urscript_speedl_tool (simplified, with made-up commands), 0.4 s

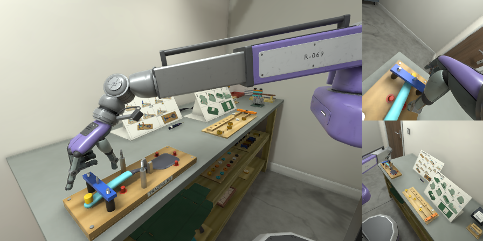R -223 269 369, 0 100 -2, -63 -1 -77, 64, tips 15 -9 122, 15 103 119, 6 36 89, -9 32 78, -18 32 70. Base. Camera 358, 0 32 95, 100 1 0

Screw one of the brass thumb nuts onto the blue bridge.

speedl(in_tool([-0.017, -0.096, -0.088, 0.00, 0.00, 0.03]), a=5)
rq_move(132)
set_thumb([0.000, 0.035, 0.000])
set_index([0.000, -0.024, 0.009])
set_middle([0.000, 0.000, 0.000])
set_ring([0.000, 0.000, 0.000])
set_little([0.000, 0.000, 0.000])
set_base([0.000, 0.000, 0.000])
